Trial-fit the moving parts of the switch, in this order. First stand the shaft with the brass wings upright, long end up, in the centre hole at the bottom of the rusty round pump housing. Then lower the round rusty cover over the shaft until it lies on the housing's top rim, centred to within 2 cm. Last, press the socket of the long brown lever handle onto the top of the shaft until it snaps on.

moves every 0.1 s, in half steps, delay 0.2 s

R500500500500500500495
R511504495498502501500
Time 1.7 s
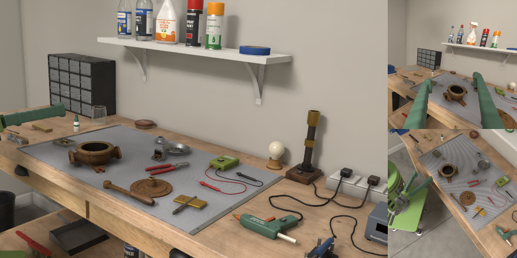C517 R387581534526510596593471477140e359476460

R532508487497504503484
R556514476496504507500
R574520469494506510481
R585522463493510510500
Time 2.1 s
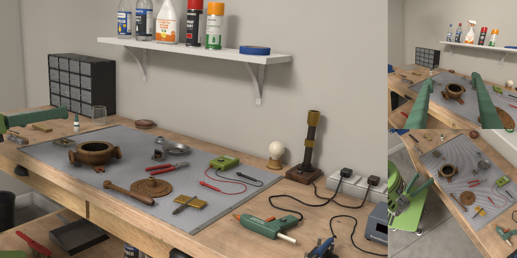C517 R396583530528514595594474476121e360477461

R589524460493512510484
R587526463493512510500
R589526462491512511483
R589526462491512511500
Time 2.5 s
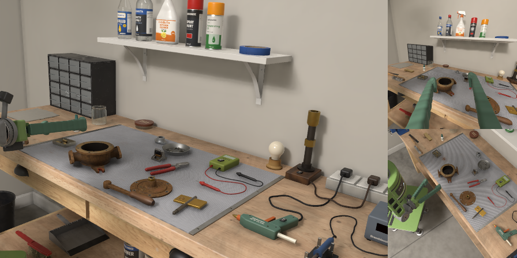C517 R413588523532520593594480472102e364479463

R589526462492512509484
R589528460492512509500
R589528462491512511483
R588528465491512511500
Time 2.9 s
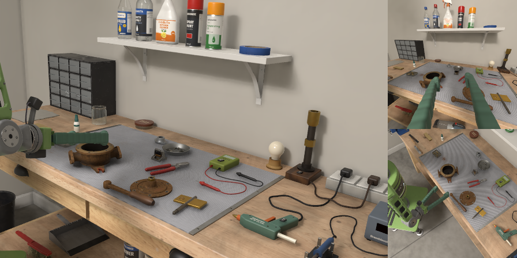C517 R433594515536528589593485467081e369483465

R587530463491512511484
R587532463492512509500
R588534465492512509485
R586536465491512511500
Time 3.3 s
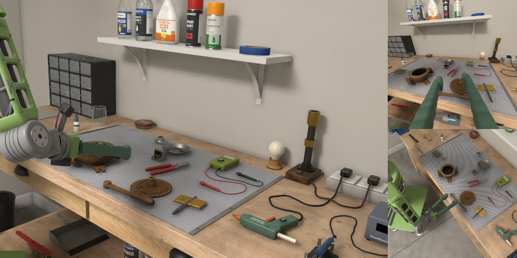C517 R452600507539537585592491462061e375490465

R586538467490512509484
R586540467492514509500
R584542468492514509485
R584548472492512509500
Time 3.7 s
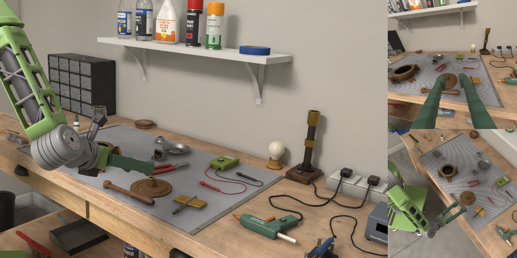C517 R472608499541545580590496456040e381500466

R581554477492510509492
R568556483493510506500
R549550490495508504500
R530540498
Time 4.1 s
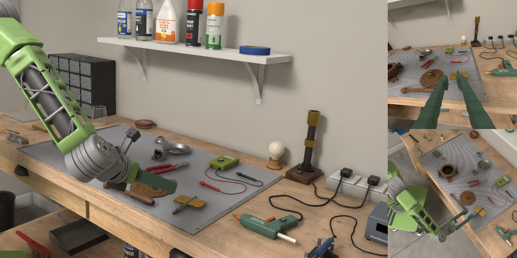C517 R489620494541552575587500452028e388516467

R515530500498506499500
R506516500
R501504502
hold
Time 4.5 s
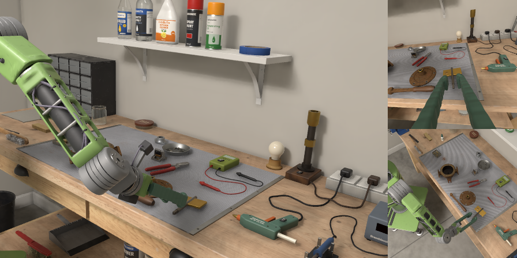C517 R493626494543553573586500449028e390522467

R500502500
hold
R501506504
R505516511500500500496
R506524515
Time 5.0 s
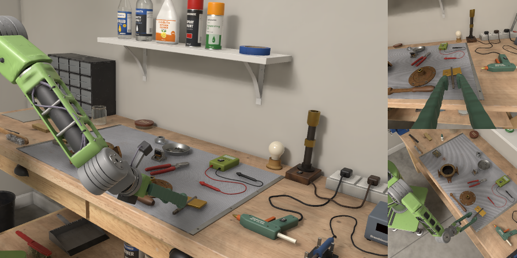C517 R493626494544553573586500449028e390522468

R506530515500500500495
R505528509
R502526506
R501518502
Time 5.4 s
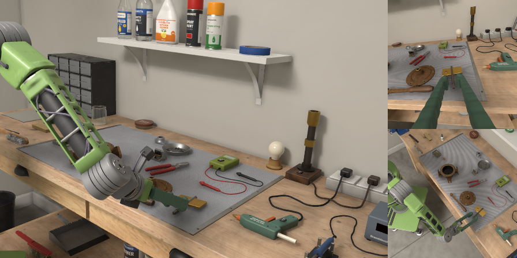C517 R494632497543553573586500449023e392527469

R500512500
hold
hold
R500506500500500500490
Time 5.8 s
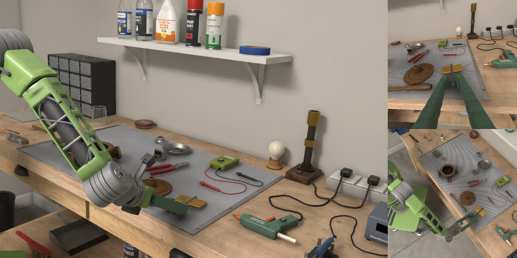C517 R494635498543553573586500449023e392529469

R500506500500500500490
R500506500500500500490
hold
hold
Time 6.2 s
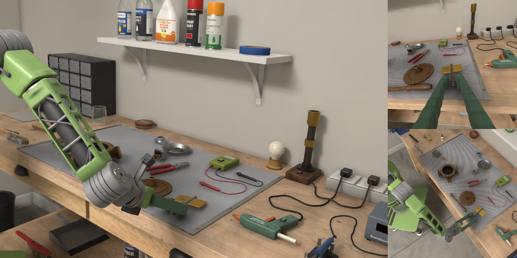C517 R494635498543552573586500449023e392529469

hold
R504506499498500501482
R502506499
hold
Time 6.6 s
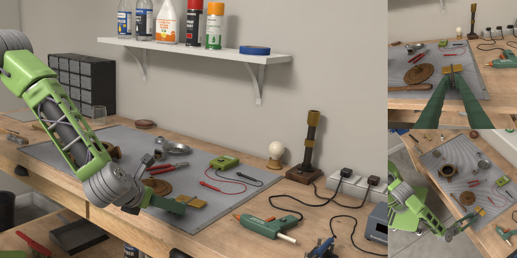C517 R494635498543553573586500449014e392529469

hold
hold
hold
hold
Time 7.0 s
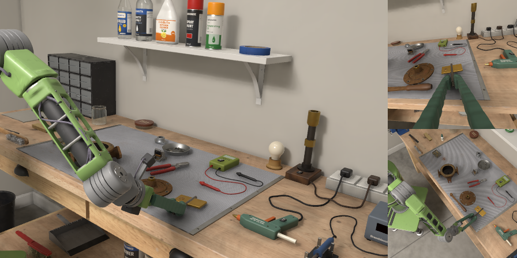C517 R494635498543553573586500449007e392529469

hold
hold
hold
R498502492
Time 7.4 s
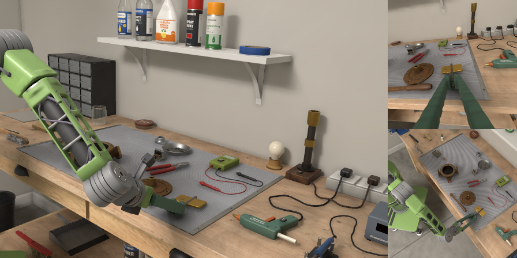C517 R494635498543553573586500449006e392529469

R491500482
R481498468
R473496458
R472496452
R471496450
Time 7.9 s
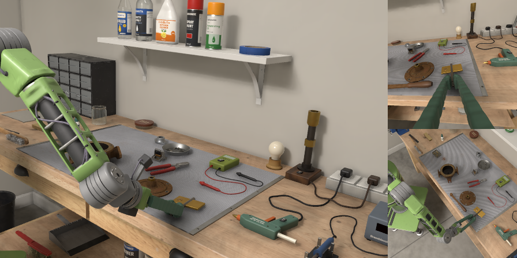C517 R491635493544553573586500449006e390527465

R475498455
R476500461
R484502471
R491502482500500500510
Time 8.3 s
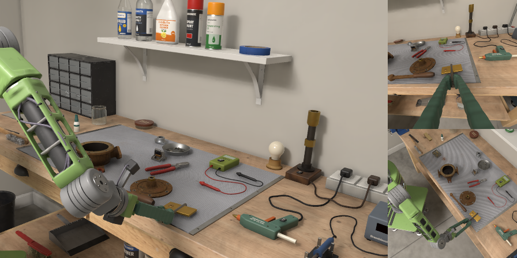C517 R485634482543553573586500449006e387527460

hold
hold
hold
hold
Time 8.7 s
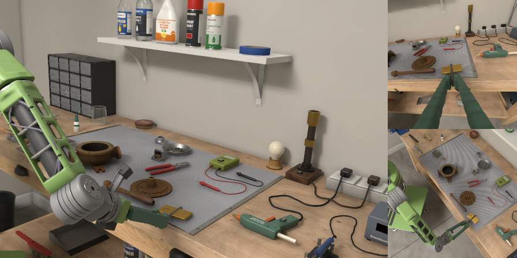C517 R484635480543553573586500449006e386528458

hold
R498500501
hold
R499502498
R498512494
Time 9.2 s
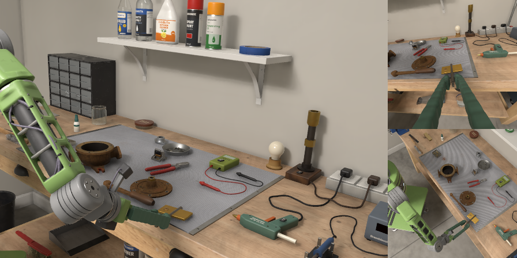C517 R483635480543553573586500449017e386527458

R495520491
R496516493
hold
hold
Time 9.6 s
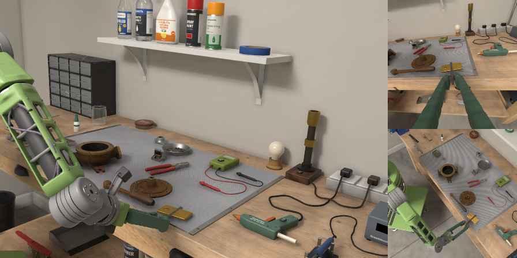C517 R483638478543553573586500449017e386530457

R500500500500500500483
hold
hold
hold
hold
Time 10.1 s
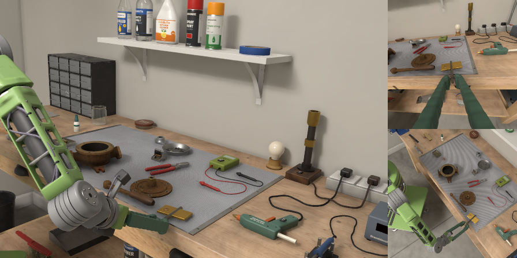C517 R483638478543553573586500449017e386531457

hold
hold
hold
hold
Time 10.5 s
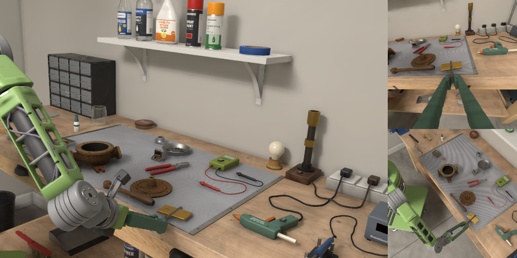C517 R483638478543553573586500449007e386531457

hold
hold
hold
R501484502497502503500
R501466504491502505500
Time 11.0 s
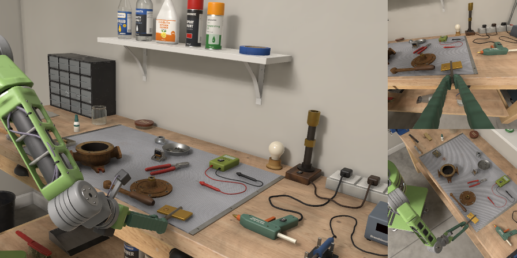C517 R483638478543553573586500449007e386531457

R505444511486500508500
R512432520484498511500
R518430528484498511500
R522436535484498511500
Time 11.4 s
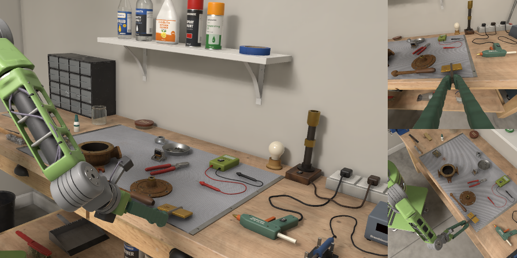C517 R484629480542561568585499448007e386515463

R525444543482498511500
R531450550482500511500
R534460555484500511500
R535466557484500511500
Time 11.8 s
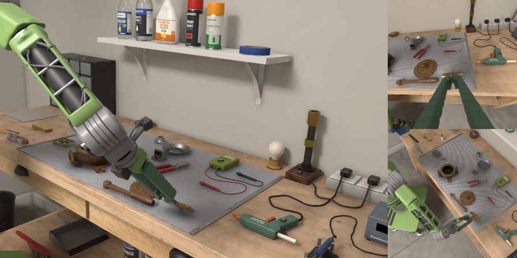C517 R489616488535573559586500449007e387502475

R535470559486500508500
R533470557489500505500
R527454542
R517438524
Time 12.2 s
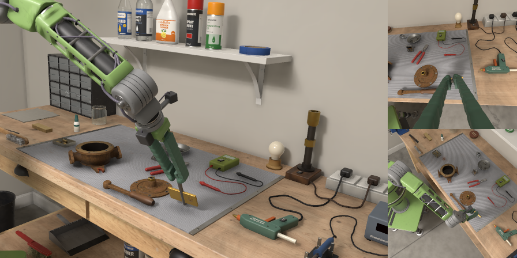C517 R496609501528582549586501449007e390499487

R508444512
R502466508
R503486503
hold
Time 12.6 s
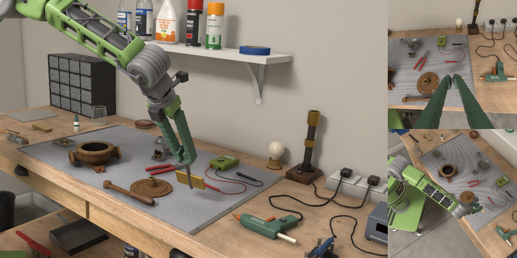C517 R500598506528583548586500449007e389495490

hold
hold
R490482507498502501500
R476466519495502504500
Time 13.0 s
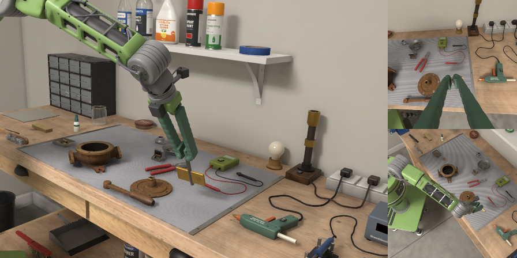C517 R500597507529583549586500449007e389496490

R455462540493504506500
R439468557491504507500
R431474563491504507500
R427476566492502509500
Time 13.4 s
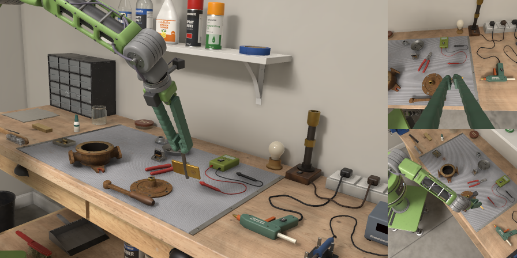C517 R491590515528586543584500446007e381481497

R429482566494502508500
R431486565494502508500
R429488564494502508500
R429488564494504508500
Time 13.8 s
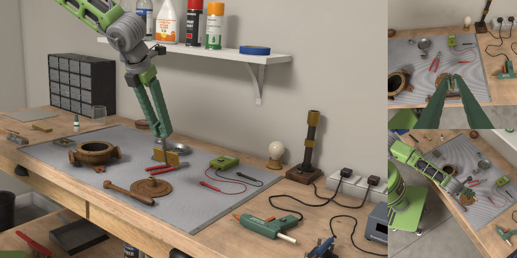C517 R477587528526589537582500443007e370466507

R429490566494504508500
R427492566494502508500
R429494566495502505500
R429494566495504505500
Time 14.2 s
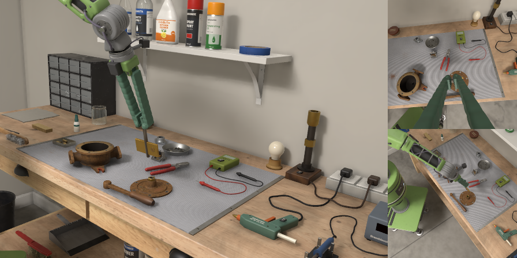C517 R459585544522593530581500441007e359457516

R429494564494504508500
R429496566494502508500
R429500566495502505500
R427502564495502505500
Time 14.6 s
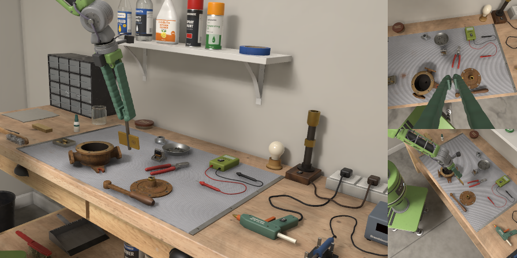C517 R445584557520595525579500438007e349452523

R427502566496502507500
R431504565496504507500
R436510560495504505500
R441512554495502505500
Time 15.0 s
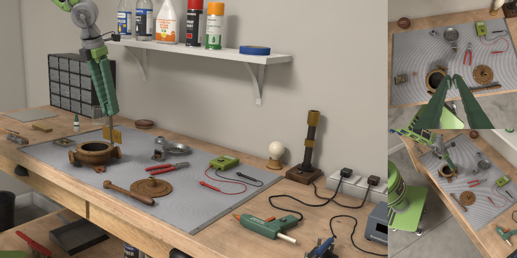C517 R429585572517596520577500436007e341449530

R452514543497502505500
R465516531
R478514519501500502500
R490510509
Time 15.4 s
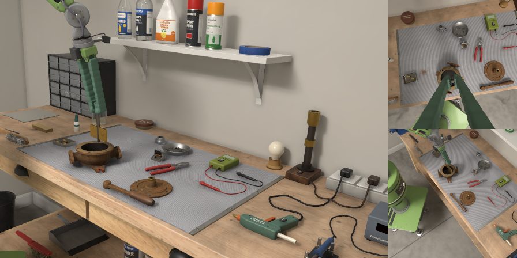C517 R417588583515598516576499435007e338448534

R497506503501500502500
hold
hold
R500508500
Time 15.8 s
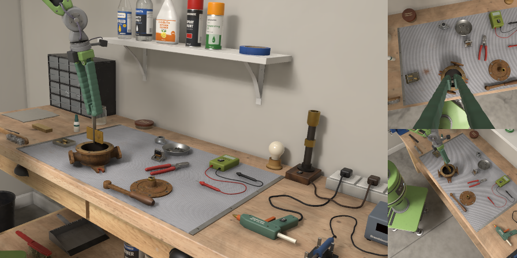C517 R415591585514598516576500435007e338449535

R500520500498500501500
R501532502
R501540502
R498542501
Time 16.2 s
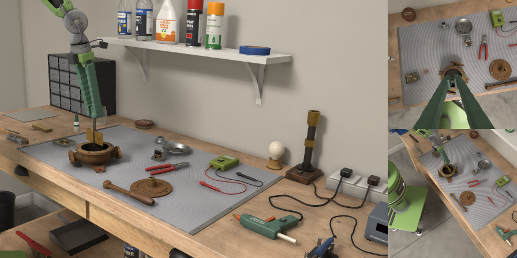C517 R415594585514598515576500435007e341450537

R498538499
R500526500
R500516500
R500510500
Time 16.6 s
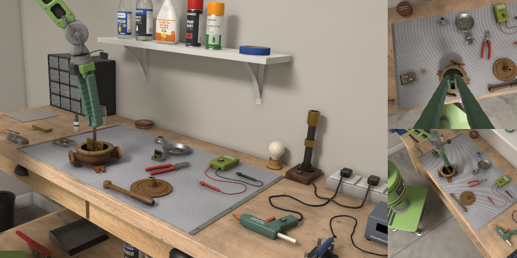C517 R415603585514598515576500435007e345453540

R499508498
R500506500
R500506500
hold
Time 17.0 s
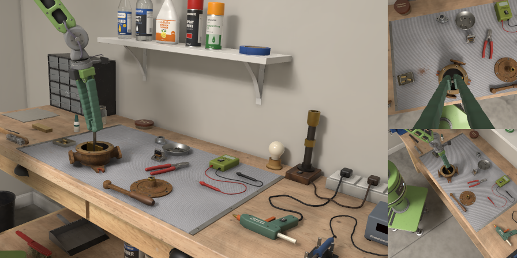C517 R415606585514598515576500435007e347454540

hold
hold
R500502500
R500506500
